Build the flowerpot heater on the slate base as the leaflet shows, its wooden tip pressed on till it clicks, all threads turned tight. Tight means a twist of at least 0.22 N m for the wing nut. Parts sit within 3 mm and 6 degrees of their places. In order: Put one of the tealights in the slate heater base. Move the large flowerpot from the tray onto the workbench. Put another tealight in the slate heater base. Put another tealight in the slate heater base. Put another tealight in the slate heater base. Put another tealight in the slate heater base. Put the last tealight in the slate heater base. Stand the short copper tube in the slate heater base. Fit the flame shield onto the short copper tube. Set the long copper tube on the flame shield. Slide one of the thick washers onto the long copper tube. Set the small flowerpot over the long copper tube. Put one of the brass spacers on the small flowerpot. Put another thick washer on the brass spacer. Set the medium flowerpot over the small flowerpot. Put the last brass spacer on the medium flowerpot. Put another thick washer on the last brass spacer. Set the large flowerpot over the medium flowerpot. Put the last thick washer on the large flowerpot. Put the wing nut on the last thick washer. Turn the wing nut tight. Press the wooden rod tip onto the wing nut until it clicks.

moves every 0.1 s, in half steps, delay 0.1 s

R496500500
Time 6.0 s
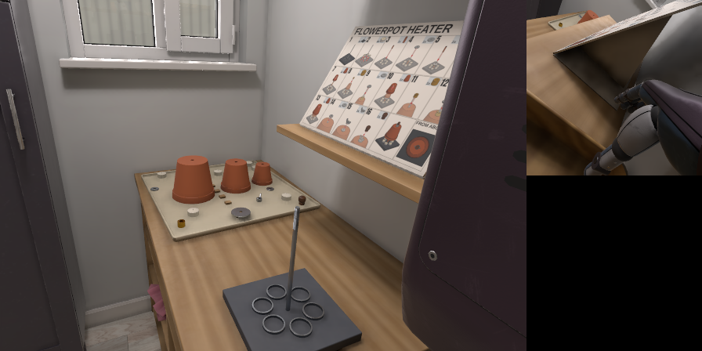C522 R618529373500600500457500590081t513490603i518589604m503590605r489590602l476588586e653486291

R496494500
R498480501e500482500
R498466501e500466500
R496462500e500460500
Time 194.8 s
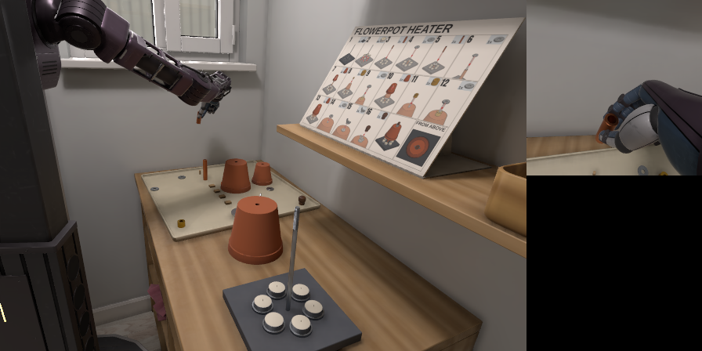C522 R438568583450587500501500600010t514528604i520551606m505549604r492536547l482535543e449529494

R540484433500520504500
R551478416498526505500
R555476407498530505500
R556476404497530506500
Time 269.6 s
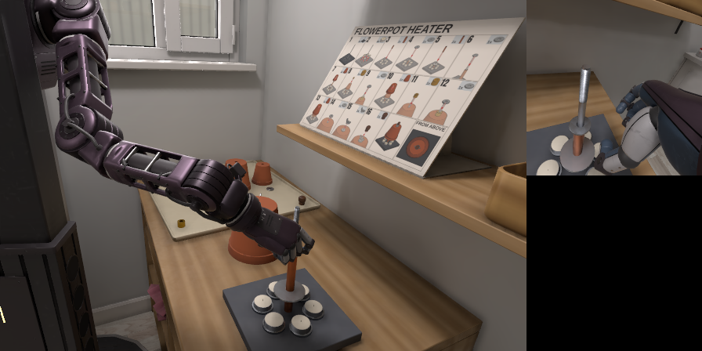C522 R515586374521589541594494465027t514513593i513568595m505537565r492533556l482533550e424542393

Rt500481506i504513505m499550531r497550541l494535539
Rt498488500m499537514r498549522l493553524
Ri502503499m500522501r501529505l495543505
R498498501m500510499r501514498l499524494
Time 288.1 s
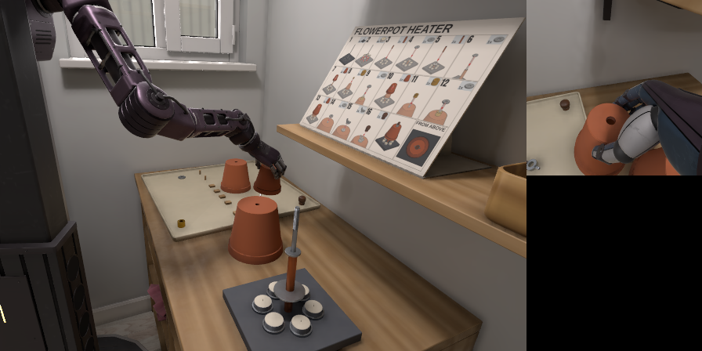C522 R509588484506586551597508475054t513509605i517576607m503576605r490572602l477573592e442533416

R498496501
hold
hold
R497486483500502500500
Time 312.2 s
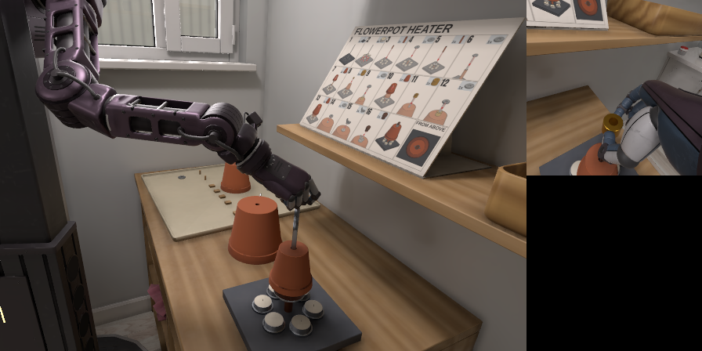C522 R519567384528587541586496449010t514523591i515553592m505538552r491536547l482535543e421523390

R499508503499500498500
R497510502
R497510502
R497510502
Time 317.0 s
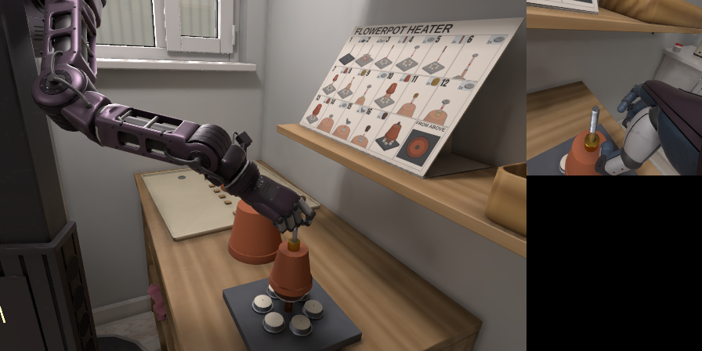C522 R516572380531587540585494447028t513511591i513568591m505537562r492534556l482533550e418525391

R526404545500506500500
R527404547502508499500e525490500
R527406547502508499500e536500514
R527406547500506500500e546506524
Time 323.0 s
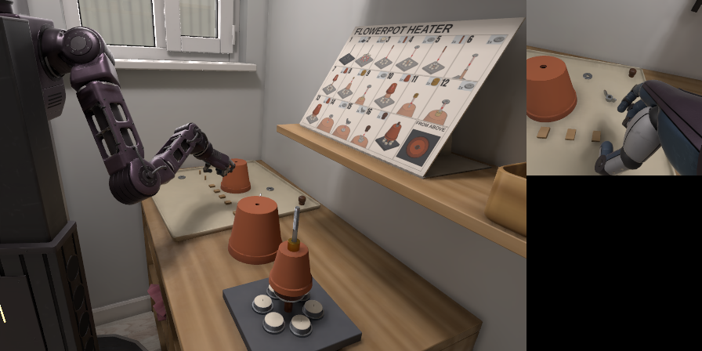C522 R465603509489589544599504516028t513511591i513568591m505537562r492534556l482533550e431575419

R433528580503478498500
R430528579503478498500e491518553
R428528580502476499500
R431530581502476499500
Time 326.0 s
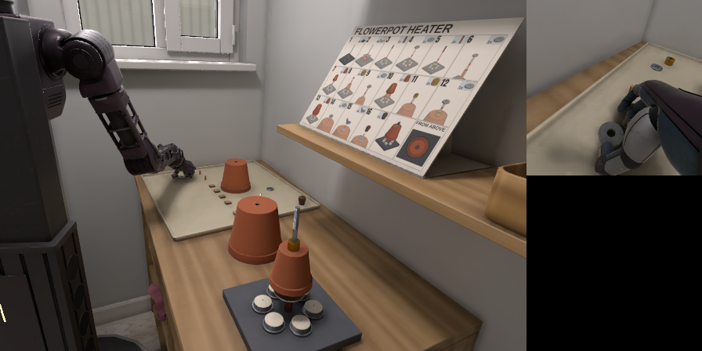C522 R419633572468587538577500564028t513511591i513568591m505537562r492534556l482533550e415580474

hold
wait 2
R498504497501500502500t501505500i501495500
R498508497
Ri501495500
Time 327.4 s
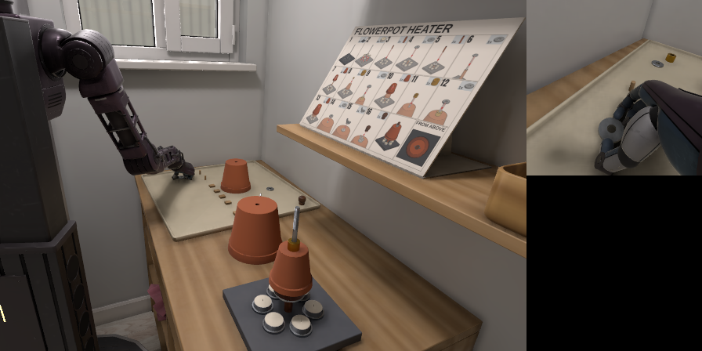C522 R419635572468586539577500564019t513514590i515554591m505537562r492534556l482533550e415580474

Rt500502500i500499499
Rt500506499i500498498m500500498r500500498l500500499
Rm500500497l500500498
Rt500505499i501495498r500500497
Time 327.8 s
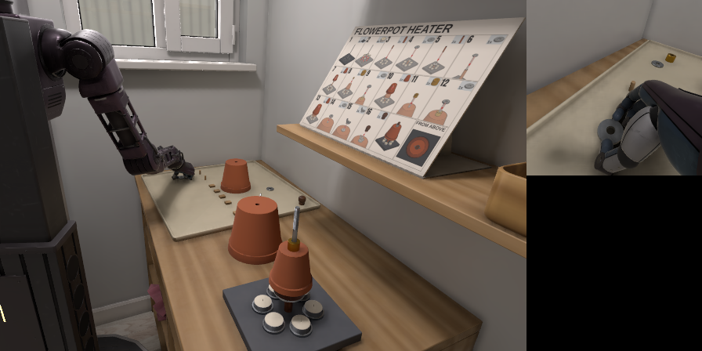C522 R419635572468586539577500564017t514515591i515553591m505537561r492534555l482533549e415580474

Ri501493498m500500497l501500498
Rt500505498r500500498l501500498
R498492501i502491496m500500497r500500498
R498472501t500506497r500500498l500500498
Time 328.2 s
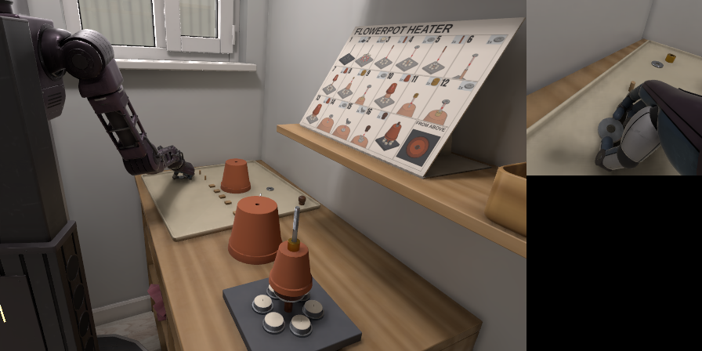C522 R419634572468586539577500564016t514517592i515554592m506537558r492534552l482533547e415580474

R506456487500502500500m500500498r500500498
R520450466500508500500t499502498i500493497m500500498r500500498l500500498
R534454442500514500500i500494497m500501498r500501498l500501499
R545458426500518500500i501492496l500501499e527512427
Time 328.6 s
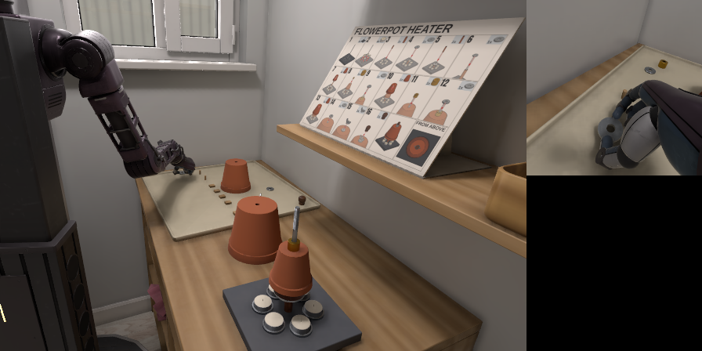C522 R421627569469586539579500562015t514518592i515555592m506537555r492534550l482533545e417582469

R551460416500518500500t500504497i502491496m500501499r500501499
R554462412500520500500r500501499l500501499
R554462412500520500500t499506497i501490496m500500499
R554464412500520500500t499506497i501489495r500501499
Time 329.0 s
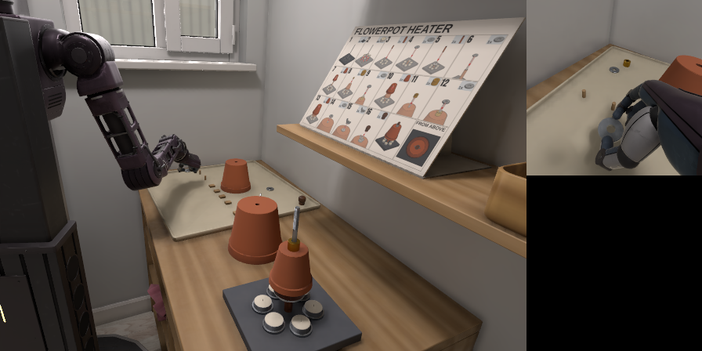C522 R432619553474586543586500551016t514517592i515554592m506538553r492535548l482534544e422584453

R555464414500520500500
R555464414500522500500e514488428
R552462413500522500500e515484429
R554462412499520498500
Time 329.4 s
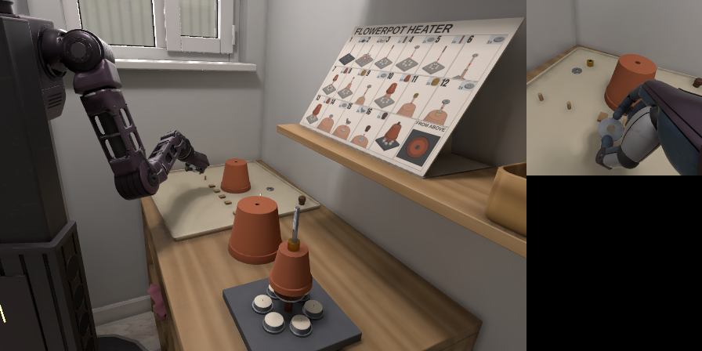C522 R444611535481586547593500537016t514518592i514555593m506538553r492536548l482535543e425582438

R555464414499520498500
R555464414500520500500
R555462414500522500500
R552462413500522500500e505470435
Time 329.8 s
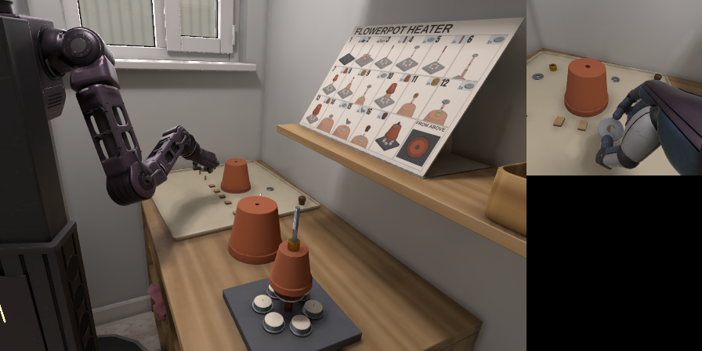C522 R456603516488586549597500524016t514518592i514555593m506538553r492536548l482535543e426578423

R550464414500520500500
R549462412500520500500
R549462412500520500500
R547462413499520498500e506454437
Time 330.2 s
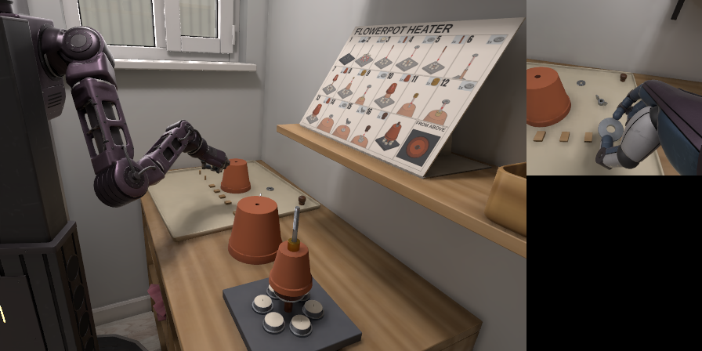C522 R467595498495586551600500509016t514518592i514555593m506538553r492536548l482535543e427572409

R545462413499520498500e507446436
R545460413500520500500t498504496i502490495r499501499
R543460414500518500500t498503497i502491496
R542460412497518499500t498501497i501494497
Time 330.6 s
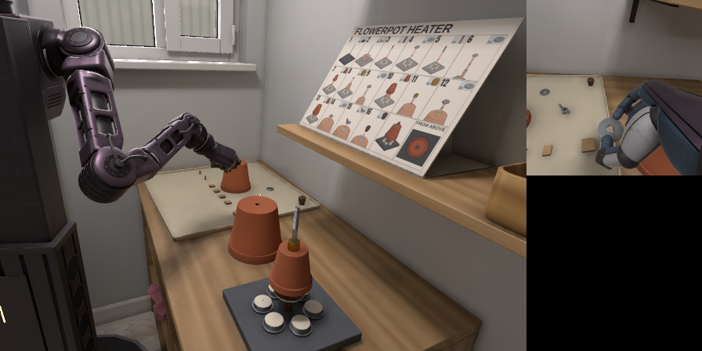C522 R478587479503586551600500495016t514518592i514555593m506538553r492536547l482535543e427562396

R541460410497518499500i501493497m500500501r500499501
R542460412500520500500t499501498l500500501e477460460
R542458412500520500500e470482476
R541458410499520498500e468498488
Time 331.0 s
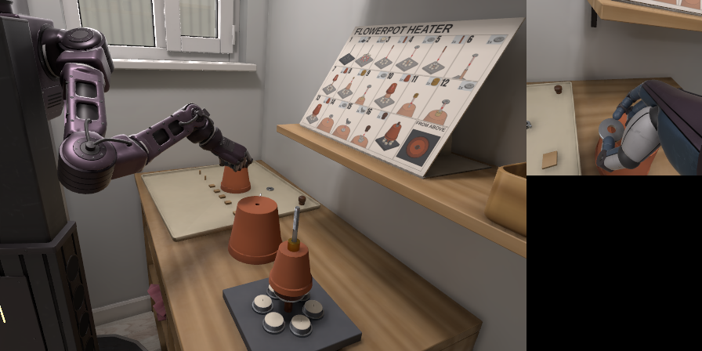C522 R487578460509586550598500482017t513517591i515554593m506538553r491536548l482535543e423552386

R539460411499518498500t500502499m500500501e473498490
R540460413499518498500t500503499i501493497e483494491
R541460410500518500500t500502499m500500499e492492493
R541460410500520500500m500500499e497486490
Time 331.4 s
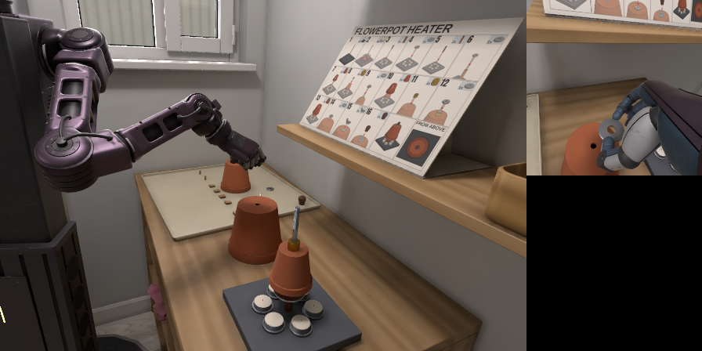C522 R496570440516586548595500469017t513517591i515554593m506538554r491535548l481535544e417550383

R540464408499520498500i501494497e500494496
R536470406499520498500m500500501e500494496
R532480402500522500500
R528488399500528500500t500504498i501493496
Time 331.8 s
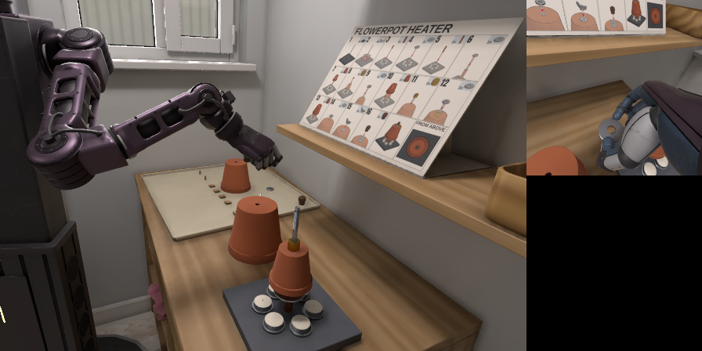C522 R505563421522586546590500456017t513516591i515554592m506538553r491535548l481535544e417549382

R524498397497532499500t500503498i501494497e499512507
R520506397497534499500i501493497m500500499e501522513
R515514402499532498500t500504498i502492496r500501499l501500499
R515516404499532498500t500505498i502491496
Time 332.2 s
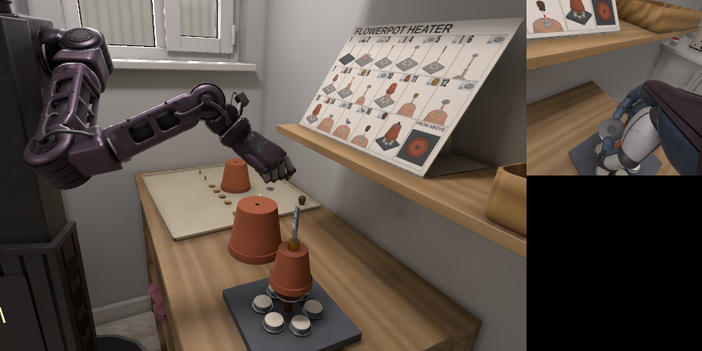C522 R511562398531586540578501438017t513517591i514554592m506538554r491535548l481535544e416549382

R512512415497528499500t500506497i502490495l500500499e510512510
R508508438497520499500t500507497e515518514
R504506466498512501500m500500499
R500502488
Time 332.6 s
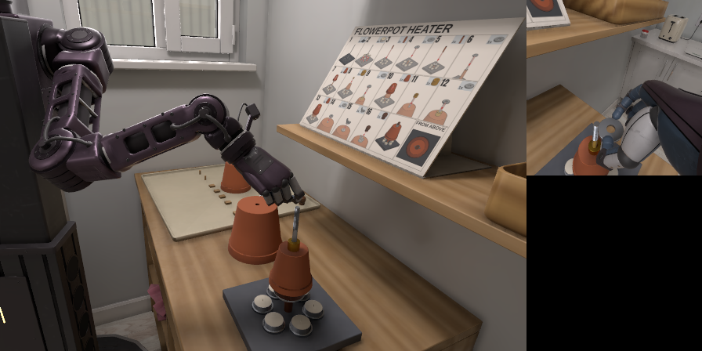C522 R514565380538586533565500424016t514518592i515554593m506538553r491536547l481535543e418551384

R498498501499502498500t500503497i501492496
Rt499501497i500494497
Rm500500501l501500501
Rm500500502r500499501
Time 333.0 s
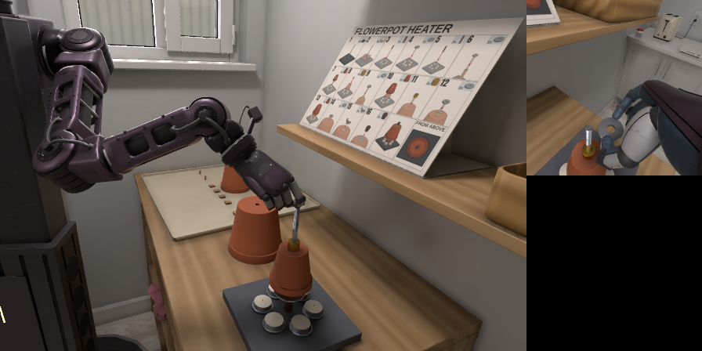C522 R514565379539586532563500423016t514517592i515554593m506538552r491536547l481535543e418551384

hold
hold
R496498505
hold
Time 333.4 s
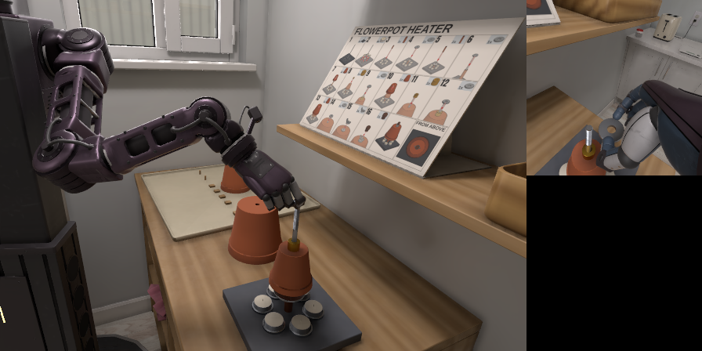C522 R514565379539586532563500423017t513517591i514554592m506538554r491535548l482535544e418551384

hold
hold
R512498514
R527498524499500498500
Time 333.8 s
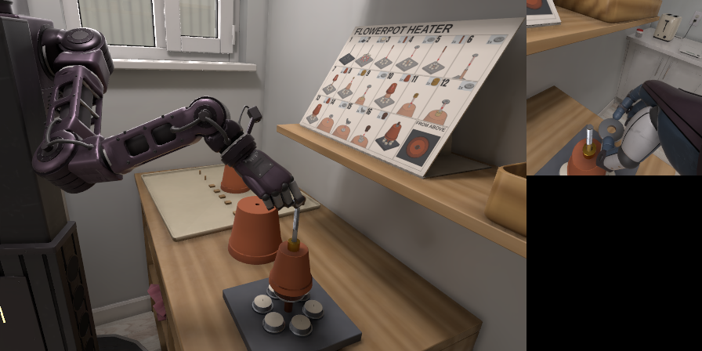C522 R514565379539586532563500423017t513517591i514554592m506538554r491535548l482535544e418552384

R528506525
R520514519499500498500
R509510511
hold
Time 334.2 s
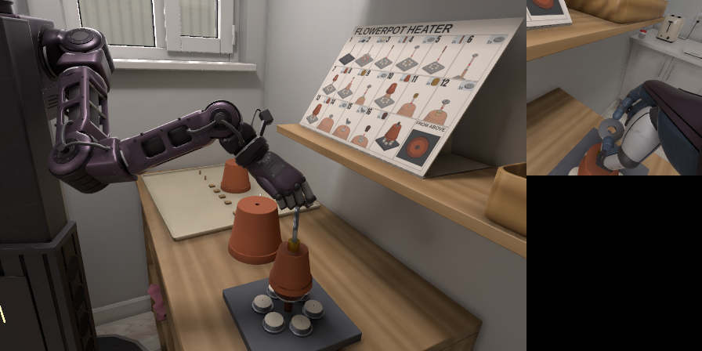C522 R520567383540586532564499423017t513517591i514554592m506538554r491535548l482535544e423552386

R498498501
hold
hold
R497500502
R497502502
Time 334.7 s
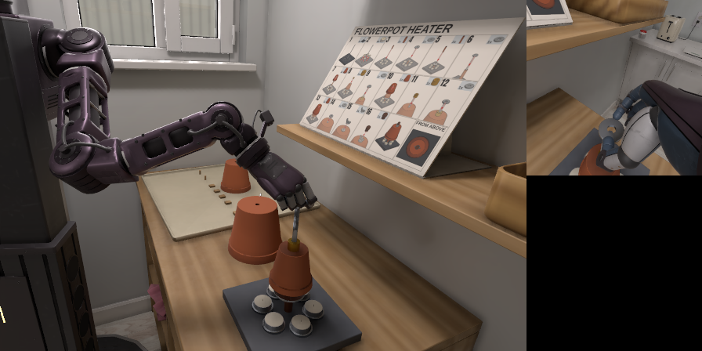C522 R520567383540586532564499423017t513517591i514554592m506538554r491535548l482535544e423553386

R497506502
R498508501
R498510501
R497510502
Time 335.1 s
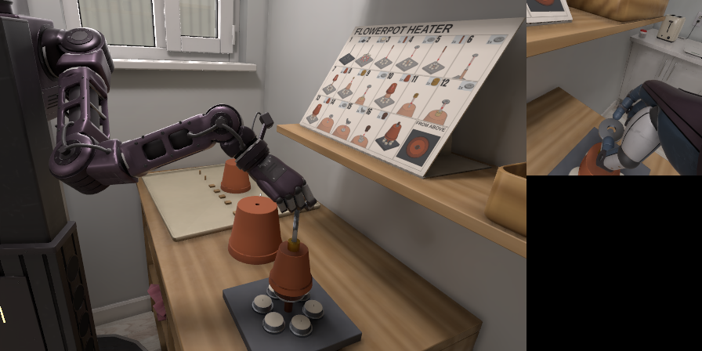C522 R520569383540586532564499423017t513517591i514554592m506538554r491535548l482535544e423553387

R497510502
R497510502
R497510502
R497510502
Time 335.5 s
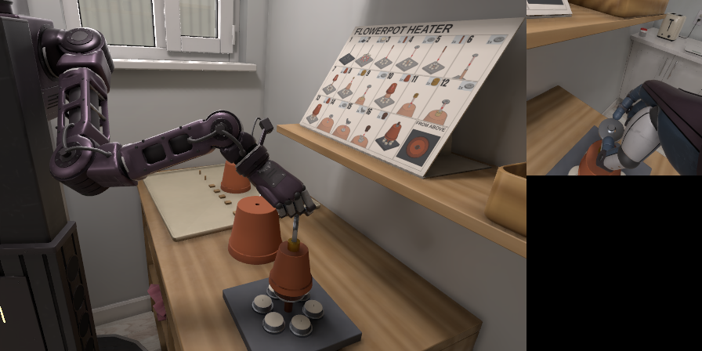C522 R520571383540586532564499423017t513517591i514554592m506538554r491535548l482535544e422554388

hold
hold
hold
hold
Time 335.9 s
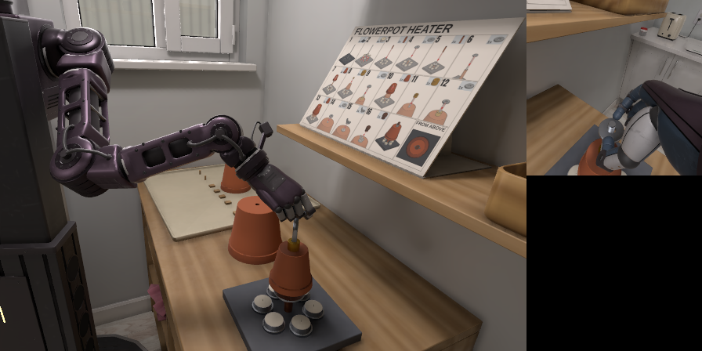C522 R520573383540586532564499423017t513517591i514554592m506538554r491535548l482535544e422555388

hold
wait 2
R497514502501500497500e500518516
R497532502502500496500e497536531
R497548502502502496500
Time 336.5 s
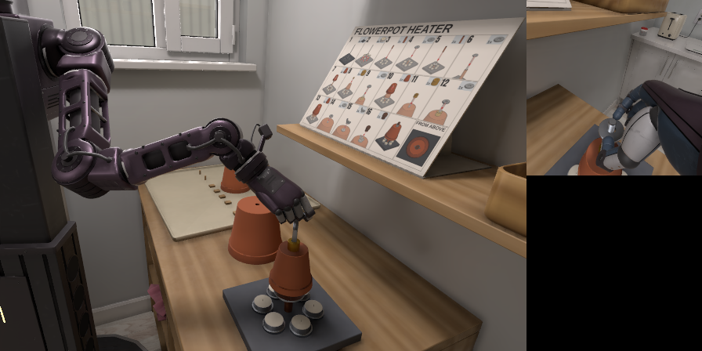C522 R520575383541585532564499423017t513517591i514554592m506538554r491535548l482535544e422556389

R497550502502502495500t500502499i502492496
R496540500t500501499i501493497
R496528500501500497500
R497518502t499503499
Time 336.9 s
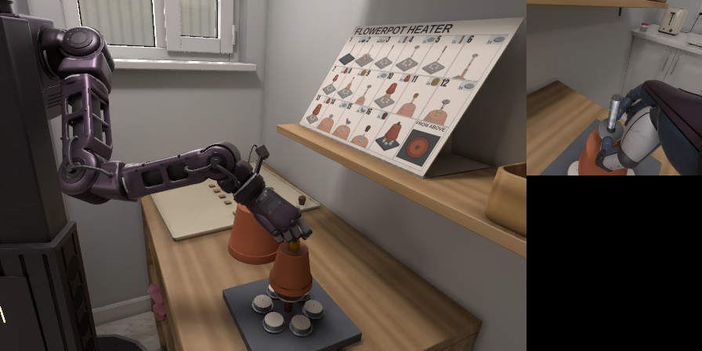C522 R520584383543584533563498422017t514516591i515554592m506538554r491535548l482535544e420563394

R497514502i501492496m500500499
R497506502t499505498i502491496r500501499
Rt499506497l500500499
Rt499505498m500500499
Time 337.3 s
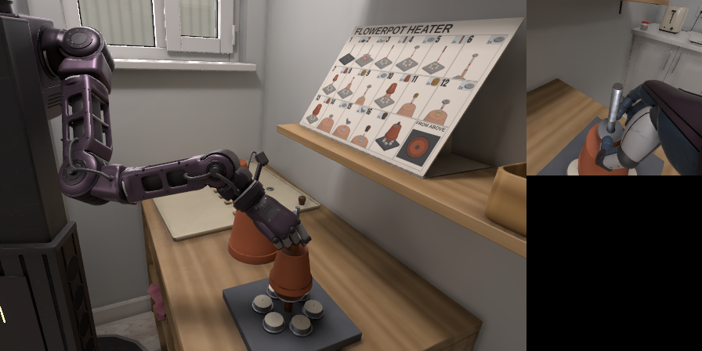C522 R520587383543584533563498422016t514517592i515554592m506538554r491536548l482535544e419564395

Rt499501498i501494497
Rm500500501l500500501
Rr500499501
Ri500495498m500500501
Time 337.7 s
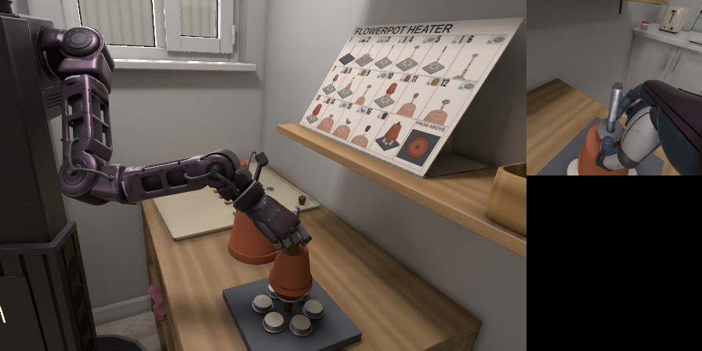C522 R520587383543584533563498422017t513517591i515554592m506538554r492536547l482535543e419564395

Rt500501500i500499500m500500499r500500499l500500499
R497496502t500499500i500501500r500501499l500500499
Rt500497500i500504500
R496496500t500494500i500506500
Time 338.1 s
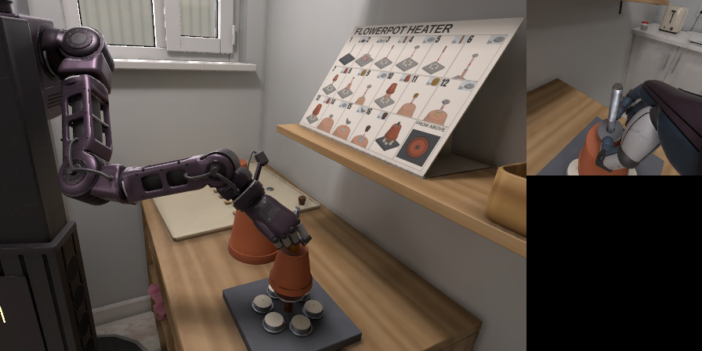C522 R520587383543584533563498422017t513516591i515554592m506538553r492536547l481535543e419564395

R492486498i499511499m500499504r500500503l501498502
R483476491t500499500i499508499m500499506r500498505l501498503
R469472481t500502499i499505499m500499506r500499503l500500504
R457472476i499501500m500500505r500498503l500500503
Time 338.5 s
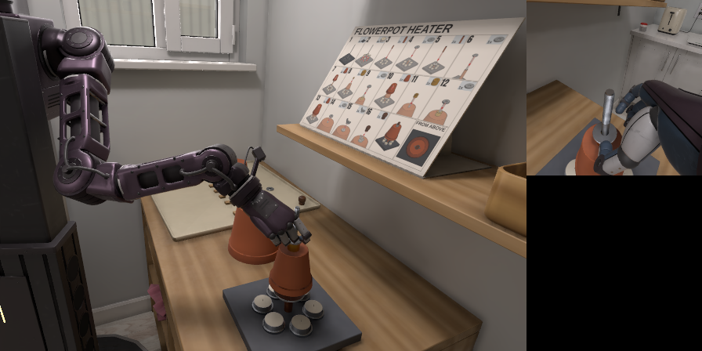C522 R518583382543584533563498422026t513512591i514565592m506536558r492535551l482533545e418563394

R459476480r500499504
R468484484m500500502l500500501
R482492492l500500501
Rl500500501
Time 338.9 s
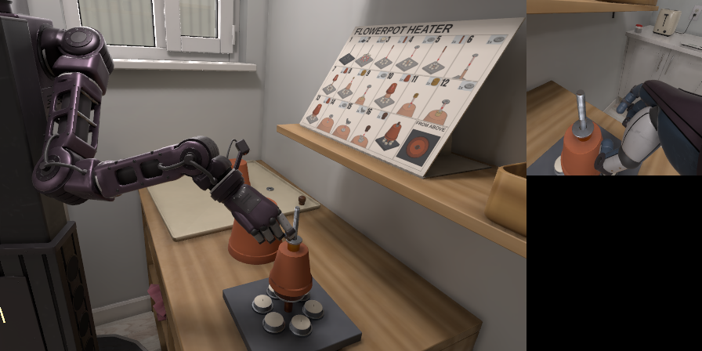C522 R510579377543584533563498422025t514513590i513565592m506536562r492534555l482533548e412561390

Rm500500501l500500501
Rl501500502
Rl501500501
Rt500499502i500502501
Rt500492508i500512504m499503510r500499504l500500501
Rt500479511i501528504m498523530r498508525l500499513
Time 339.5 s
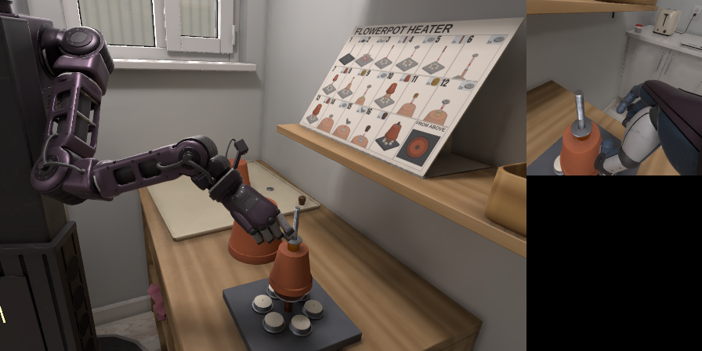C522 R510579377543584533563498422025t514513591i513566592m506536563r492534555l482533550e411561390

Rt500468505i503536499m498555532r496537541l497516534
Rt499465492i505530494m499567516r496569529l493551533
Rt499476487i504517493m500548499r497564507l491568508
Rt499488490m500522494r502541491l492553487
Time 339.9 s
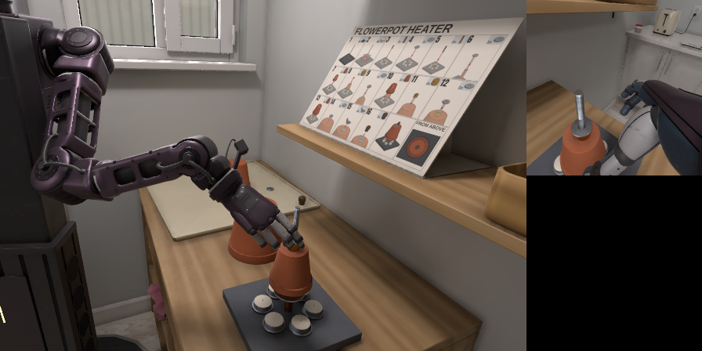C522 R510579377543584533563498422081t513481599i516603594m503586599r487569598l479550585e411561390

Rm500509495r502517492l499522486
Rr502507496l501508491
R502492508500498500500t500504504i500497503m500500501r501497502l503501499
R512482521501496502500t500503503i500498502m500498502
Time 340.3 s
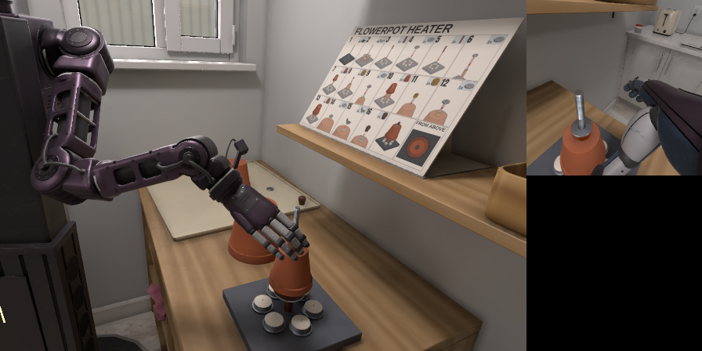C522 R510579377543584533563498422081t512469589i518610590m503610591r489611588l474602573e411561390

R524468539504494502500t500501502i500496504m500496504
R535454558505494504500t500501501i500499501m500499500
R543446572506492506500t500505503i500496502m500499500
R545442580507490505500t500501500i500498501m500499500
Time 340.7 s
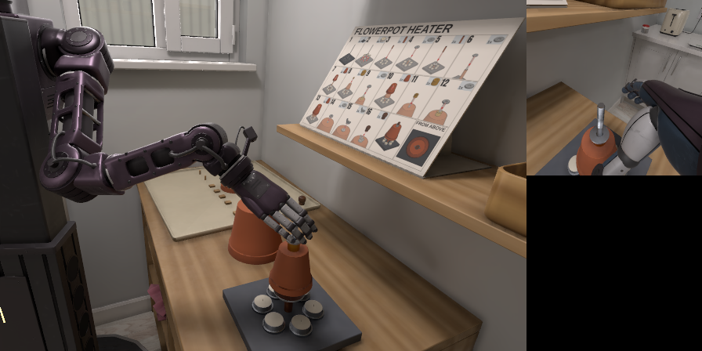C522 R515573384540584537566501425081t512472592i518607593m503607594r490606591l475602573e417559390

R538450587507488505500t500502501i500496502m500498501
R528464597507486505500t500498499i500501500m500499501e552478507
R512486601507484505500t500501501i499500500m500501500e534484504
R496506603508484502500t500505504i500498502m500499501e517500509
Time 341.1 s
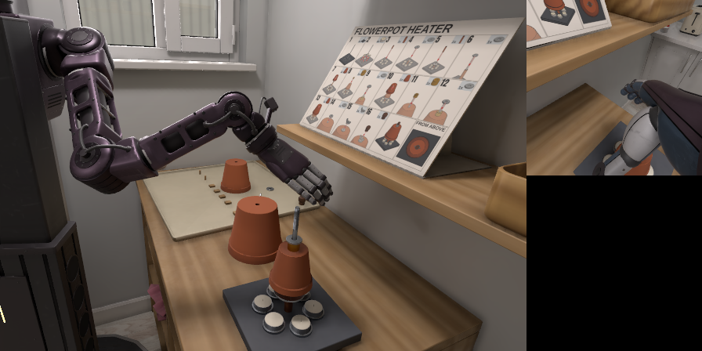C522 R524564403534583544572508431081t513474594i518604595m503606594r490606591l475602574e430554391

R485520603509484500500t500499500i500501500m500500501e504504507
R480530603509482500500e499512510
R477534601507482501500
R475536602507484501500t500499499
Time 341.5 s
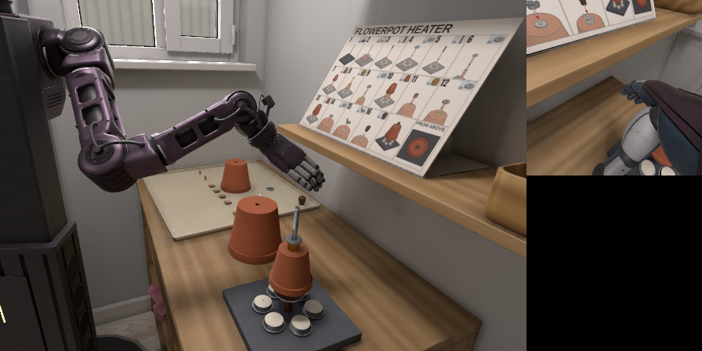C522 R522567424527581552579512440081t513474595i518605595m503606595r490606591l475602574e432555392

R475534602507484501500
R475534602507484501500e504528532
R475534602507484501500e508512518
R473532598507484501500e511510519
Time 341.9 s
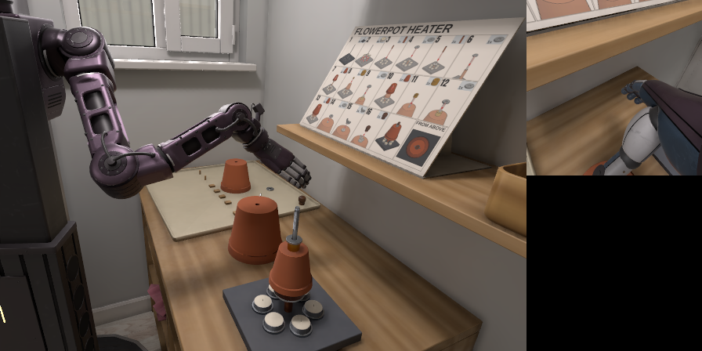C522 R517575446521578559585515450081t513474594i518605594m503606595r490606591l475602574e432562399

R469530600507482501500e508520530
R467526599507484501500e507528540
R463524601509484500500e503530542
R460522599511482496500
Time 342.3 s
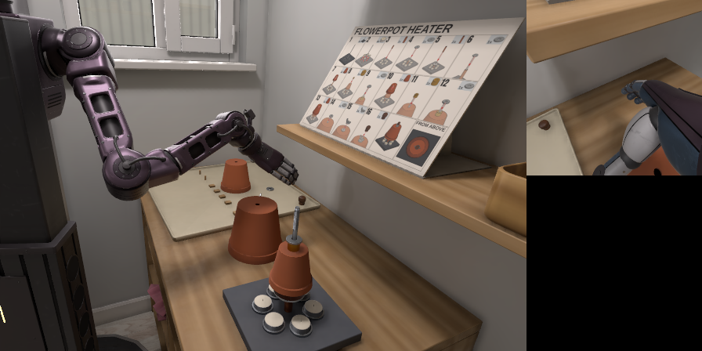C522 R511581467513575565591518461081t513474594i518605594m503606595r490606591l475602574e434566405

R458518600512482493500
R456516596511484491500
R453514596511484491500
R450512598511482491500e488526544
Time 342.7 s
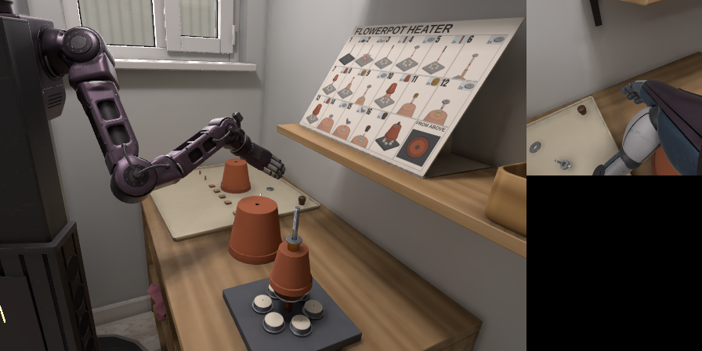C522 R503586488508569572595516474081t513474594i518605594m503606595r490606591l475602574e432573415

R448508599511482491500e488522544
R449508596511482491500
R448508594514484492500
R447508592514484492500
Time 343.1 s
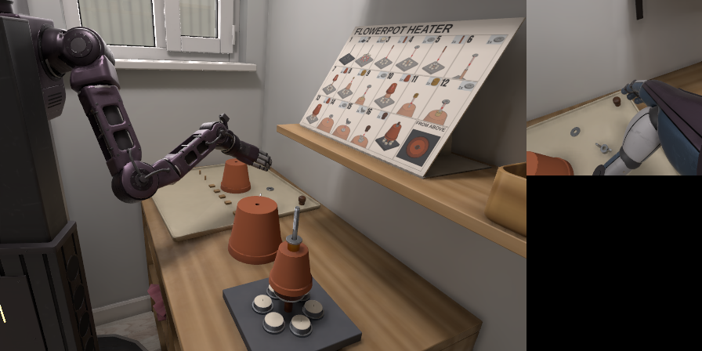C522 R492588508502563578599511488081t513474594i518605594m503606595r490606591l475602574e429578425

R446508595511482491500
R446508595511482491500e488514553
R449506593511484491500e490512552
R452506589511484491500
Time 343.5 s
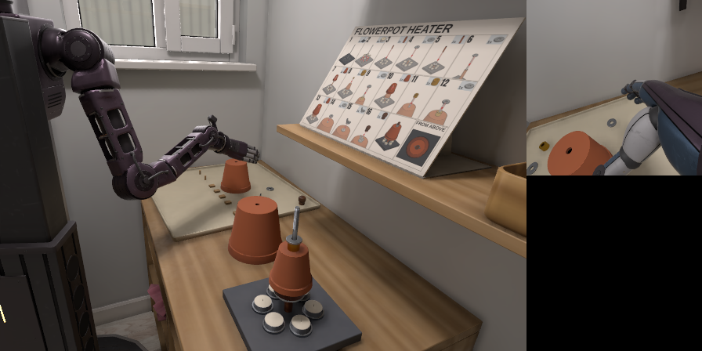C522 R481589528496556583600506501081t513474594i518605594m503606595r490606591l475602574e424582436

R459506574509486492500
R469506554507490496500
R479502532505494497500
R489500513
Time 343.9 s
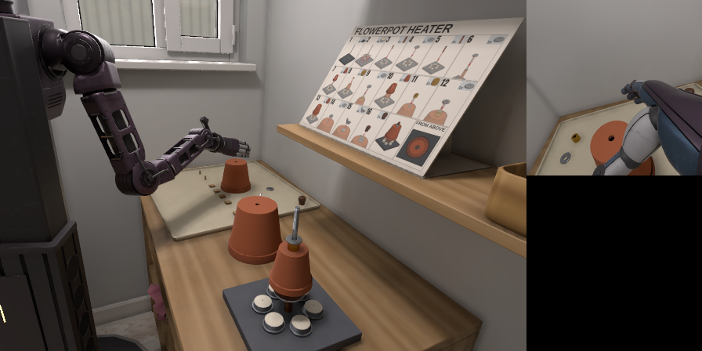C522 R473591544491551586599501511081t513474594i518605594m503606595r490606591l475602574e422584446

hold
hold
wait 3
R499500498
hold
